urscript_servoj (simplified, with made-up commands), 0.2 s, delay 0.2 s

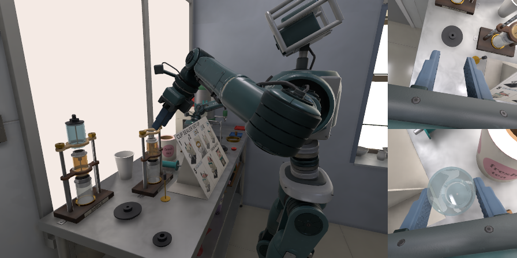R joints 80 49 -99 69 -56 56 -71, 567 -258 117, 14 55 -82, 97 -25 0, 59. L joints 104 84 -80 131 -99 83 47, 419 332 363, 58 1 -81, 1 -100 0, 36. Torso joints 496. Base. Camera 113 872 508, 34 -91 -26, -94 -35 0
right: servoj([1.3907, 0.8629, -1.7207, 1.2005, -0.9726, 0.9838, -1.2449])
right: rq_move(117)
left: servoj([1.8198, 1.4659, -1.3899, 2.2845, -1.7299, 1.4569, 0.8268])
left: rq_move(172)
set_torso([0.496])
set_base([0.000, 0.000, 0.0000])

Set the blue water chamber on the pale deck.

right: servoj([1.6094, 0.9129, -1.7459, 1.3072, -0.9723, 1.1053, -1.0881])
right: rq_move(131)
left: servoj([1.8259, 1.4623, -1.3847, 2.2798, -1.7221, 1.4652, 0.8244])
set_torso([0.492])
